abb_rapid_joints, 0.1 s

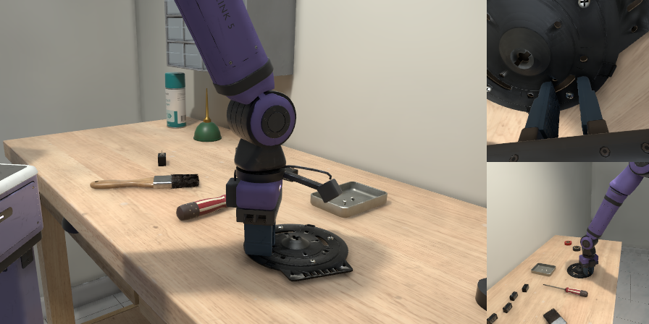R joints -11 46 11 108 -18 26 38, 784 119 21, 1 0 -100, -6 -100 0, 23. Camera 836 -495 331, -12 95 -29, 99 13 1
MoveAbsJ [-10.6,46.5,10.8,108.3,-18.3,25.9,38.2], vmax, fine, tool0;
g_MoveTo 23.5;

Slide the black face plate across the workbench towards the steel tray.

MoveAbsJ [-10.5,46.5,10.9,108.3,-18.2,26.0,38.0], vmax, fine, tool0;
g_MoveTo 23.6;
